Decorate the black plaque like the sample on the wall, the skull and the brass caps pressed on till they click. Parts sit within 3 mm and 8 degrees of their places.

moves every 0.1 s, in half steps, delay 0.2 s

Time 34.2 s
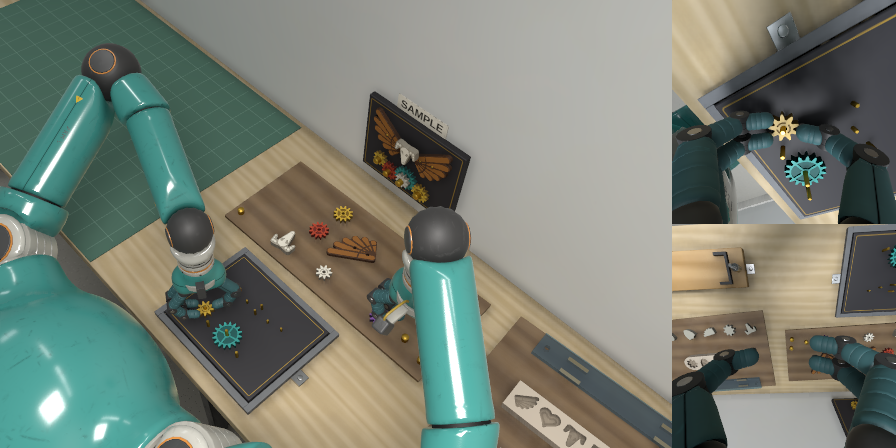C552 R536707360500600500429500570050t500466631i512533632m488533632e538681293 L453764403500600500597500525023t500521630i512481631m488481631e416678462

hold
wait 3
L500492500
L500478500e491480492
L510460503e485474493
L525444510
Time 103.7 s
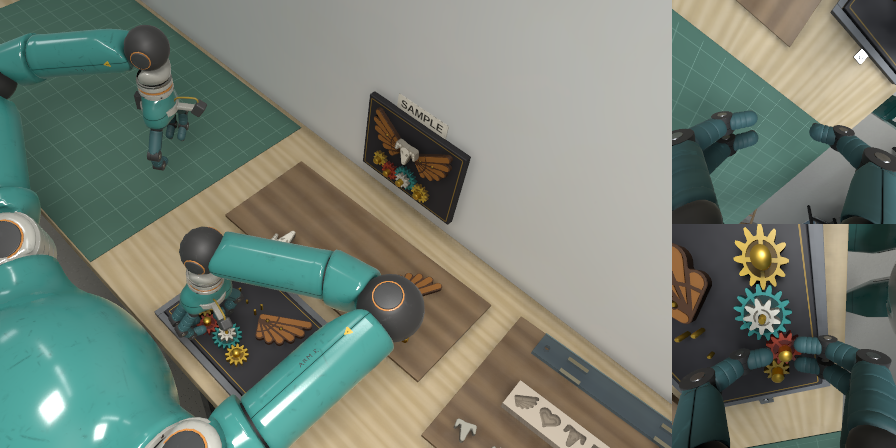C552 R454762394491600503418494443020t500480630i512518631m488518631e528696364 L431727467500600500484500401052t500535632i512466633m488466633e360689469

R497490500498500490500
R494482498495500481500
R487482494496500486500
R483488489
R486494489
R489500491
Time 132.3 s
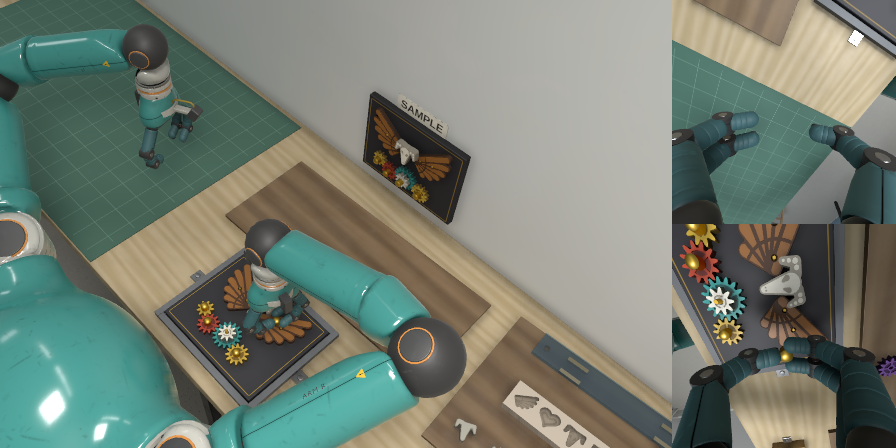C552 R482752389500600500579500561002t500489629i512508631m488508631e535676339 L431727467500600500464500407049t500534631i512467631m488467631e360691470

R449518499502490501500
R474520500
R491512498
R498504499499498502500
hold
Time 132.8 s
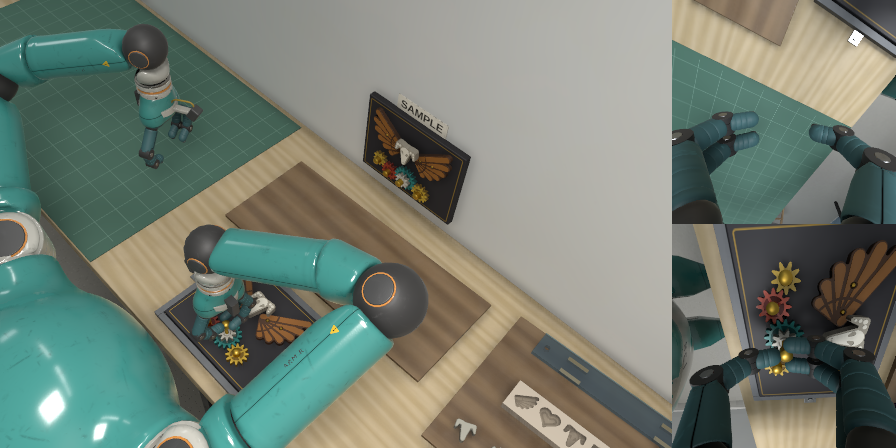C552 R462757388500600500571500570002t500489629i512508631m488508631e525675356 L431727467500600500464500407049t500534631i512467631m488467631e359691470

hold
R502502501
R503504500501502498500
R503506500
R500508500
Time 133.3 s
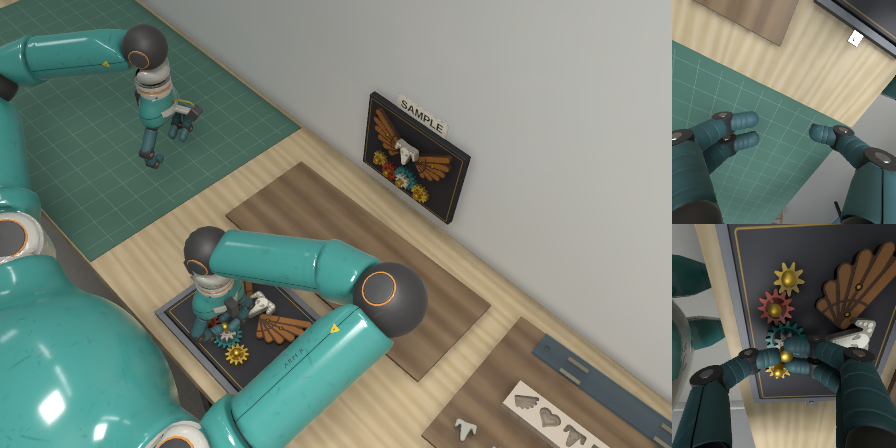C552 R462757388500600500570500571002t500489629i512508631m488508631e526676356 L431727467500600500464500407049t500534631i512467631m488467631e359691470

R500510500
R500510500
R500508500
R500508500
R500506500
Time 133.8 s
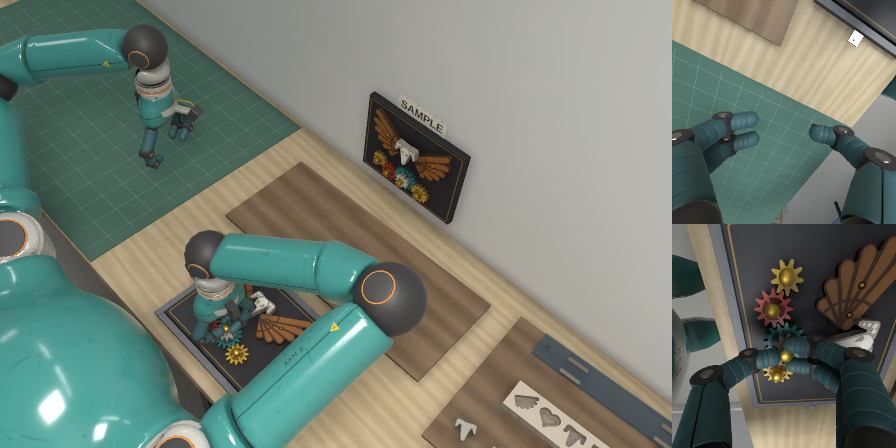C552 R463759388501600500571499571002t500489629i512508631m488508631e526677356 L431727467500600500464500407049t500534631i512467631m488467631e359691470

hold
hold
Rt500503498i500498498m500496498
Rt500501499i500499499m500499499
Rt500499500i500501500m500501500
Rt500498500i500502500m500502500
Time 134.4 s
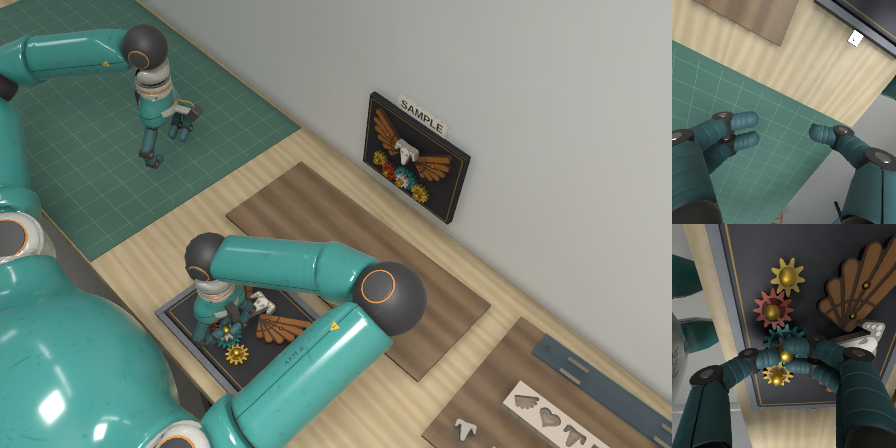C552 R463760388501600500571499571002t500488629i512507630m488508631e526677357 L431727467500600500464500407049t500534631i512467631m488467631e359691470

Rt500497500i500503500m500503500
Rt500496500i500504500m500504500
Rt500493500i500510500m500509500
Rt500496500i500508500m500507500
Ri500505500
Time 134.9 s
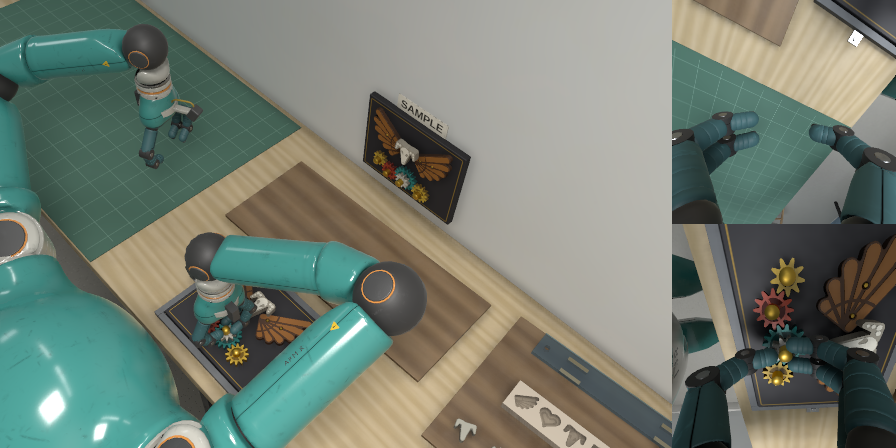C552 R463760388501600500571499571009t500485629i512511630m488512631e526677357 L431727467500600500464500407049t500534631i512467631m488467631e359691470

hold
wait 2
R500498500
R502490501
R505482504
R510482510
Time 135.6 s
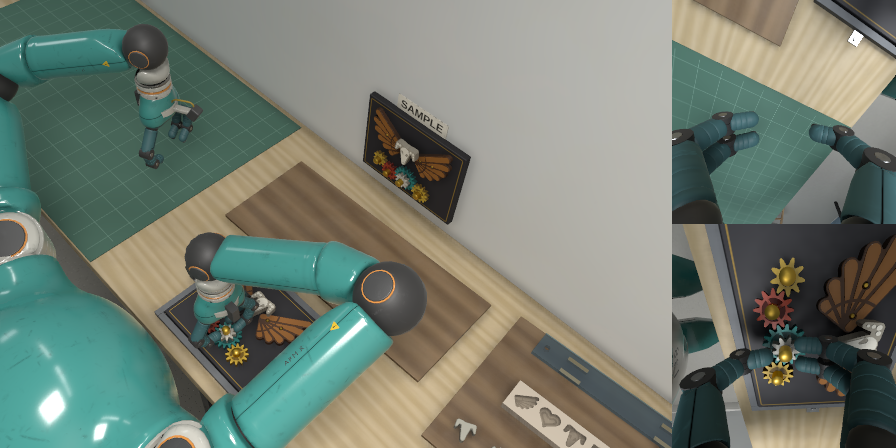C552 R463760388501600500571499571021t500481629i512518630m488519631e526677357 L431727467500600500464500407049t500534631i512467631m488467631e359691470

R514486514499500502500
R514494514e505496491
R511500509
R503504505
R500508503
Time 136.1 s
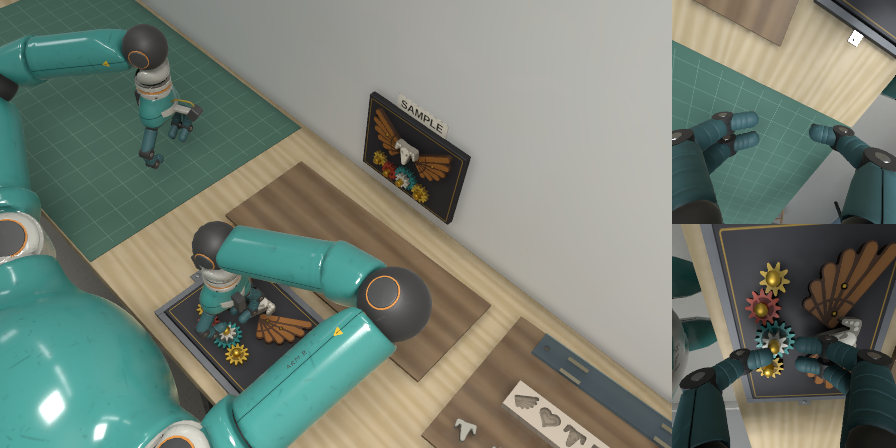C552 R465757391500600500571500571021t500481629i512518630m488519631e527676354 L431727467500600500464500407049t500534631i512467631m488467631e359691470

R498510499
R500510497
R500512497
R500514500
R502516501t500498503
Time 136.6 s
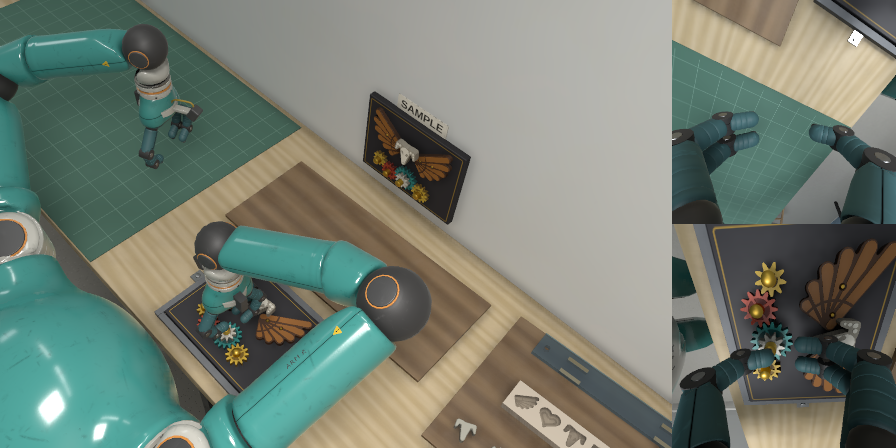C552 R465758391500600500571500571019t500482628i512518630m488519631e527677355 L431727467500600500464500407049t500534631i512467631m488467631e359691470

R503518500t500497504
R503518500t500497506
R504520501t500496507
R503520503
R503522503t500494508
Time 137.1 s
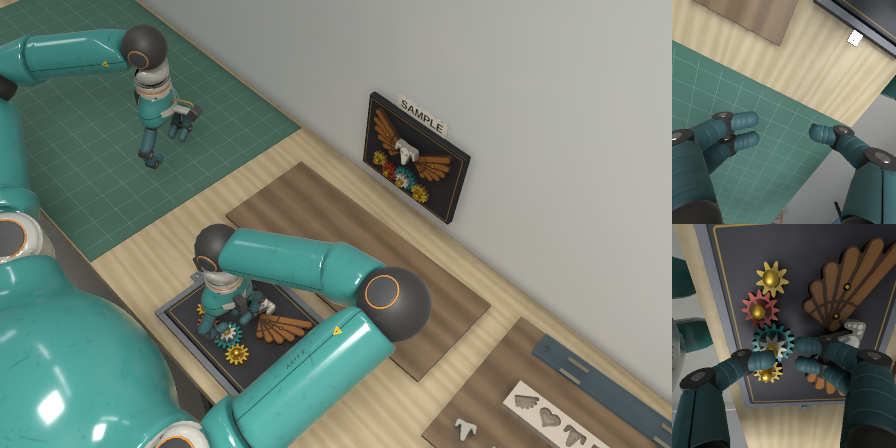C552 R465759391499600500571501571018t500483625i512518630m488519631e527677355 L431727467500600500464500407049t500534631i512467631m488467631e359691470

Rt500494509
Rt500493510
hold
Rt500492511
R503520503t500485511i500505500m500505499
R503510503t500473511i500514500m500513499
R503496503t500462515i500519508m500519508
R500488497t500458513
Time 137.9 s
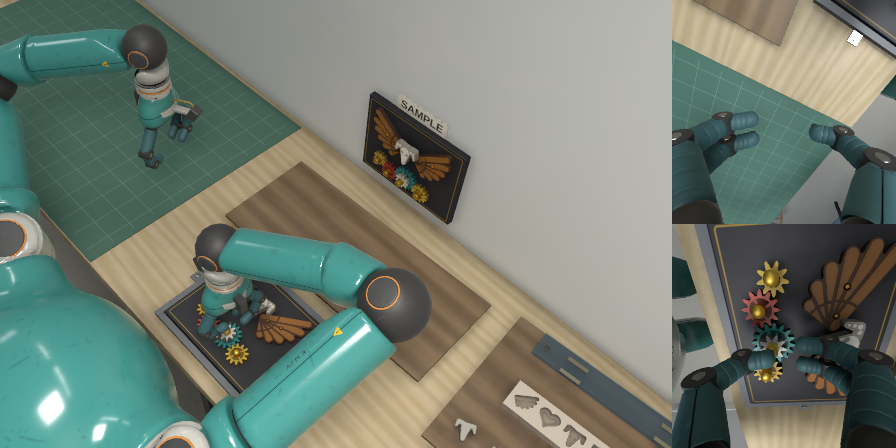C552 R465759391499600500571501571022t500482626i512521630m488521631e527677355 L431727467500600500464500407049t500534631i512467631m488467631e359691470

R497482495t500468508m500508506
R493460505t500503499
R488446518t500517497
R474436535t500516497
R464432548t500509497e457466524
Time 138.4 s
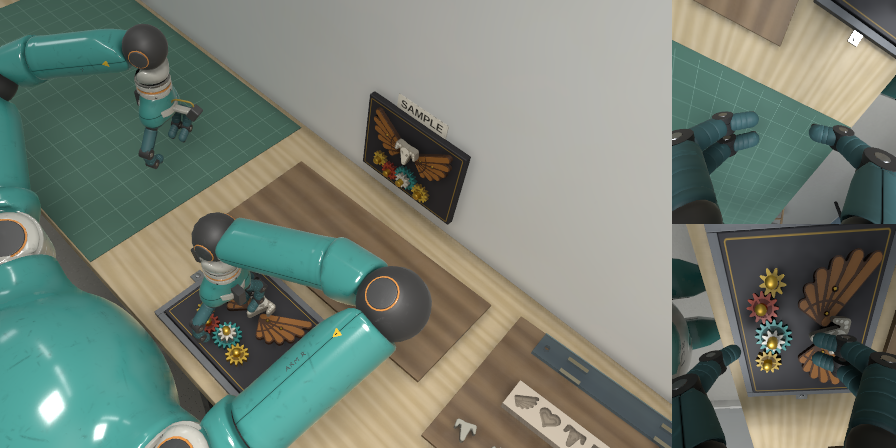C552 R465752392500600500571500571073t500448641i512538638m488538639e527675354 L431727467500600500464500407049t500534631i512467631m488467631e359691470

R462444549t500504499
R469462542
R484482523
hold
R500500500
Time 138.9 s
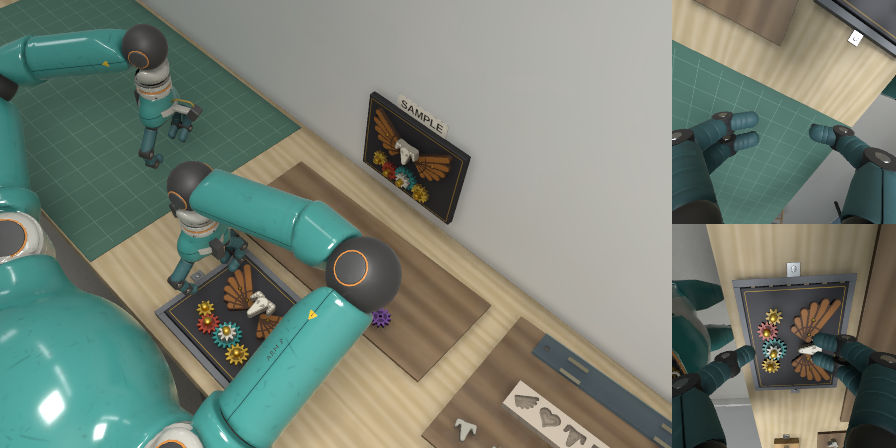C552 R456737403500600500571500571060t500461638i512538638m488538639e517668360 L431727467500600500464500407049t500534631i512467631m488467631e359691470

R500500500
hold
hold
hold
hold
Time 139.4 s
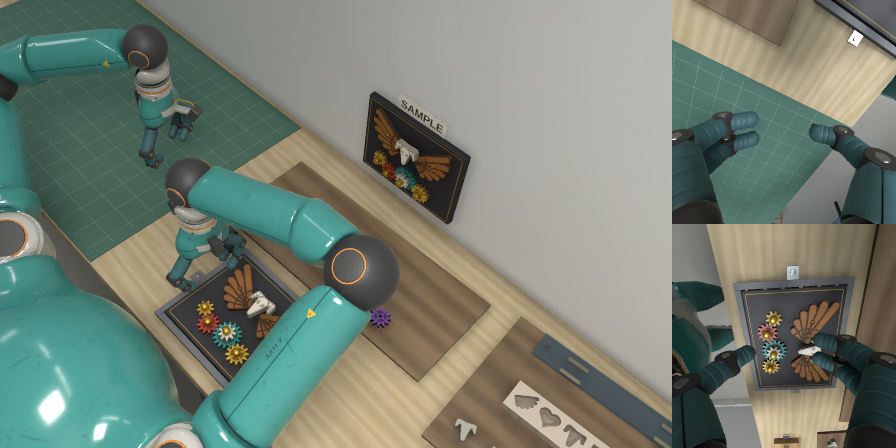C552 R456737403500600500571500571060t500461638i512538638m488538639e516668360 L431727467500600500464500407049t500534631i512467631m488467631e359691470

hold
hold
hold
hold
hold
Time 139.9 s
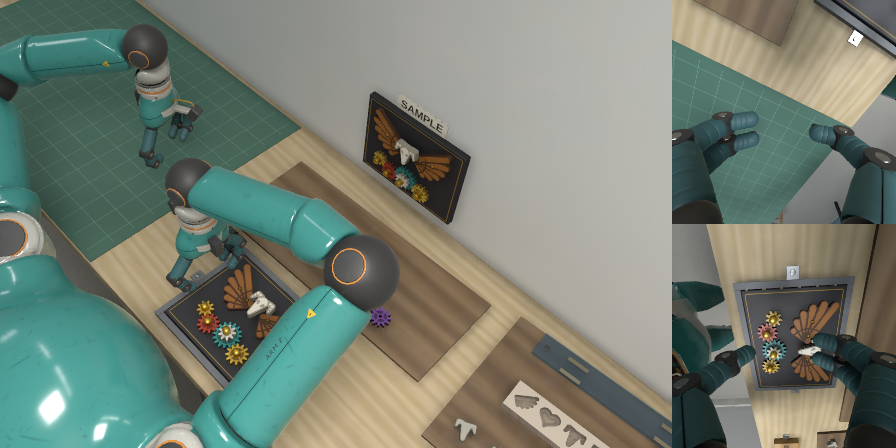C552 R456737403500600500571500571060t500461638i512538638m488538639e516668360 L431727467500600500464500407049t500534631i512467631m488467631e359691470

done
